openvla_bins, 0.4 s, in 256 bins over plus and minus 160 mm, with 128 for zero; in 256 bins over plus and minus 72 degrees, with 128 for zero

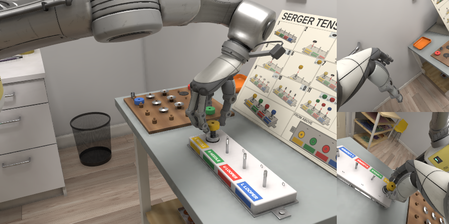R 99 24 753, 4 91 41, -90 21 -37, 31, tips 15 27 134, 26 74 136, 6 74 135, -11 43 71. L -91 -388 1198, 4 91 41, -97 13 -20, 104, tips 9 10 133, 25 -112 135, 6 -113 135, -11 -113 131. Base. Camera 1222, -4 -91 -41

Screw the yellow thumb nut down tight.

128 129 128 128 129 129 51 129 132 128 128 123 128 128 124 128 128 128 128 128 128 128 128 128 128 255 128 128 128 128 128 128 128 128 128 128 128 128 128 128 128
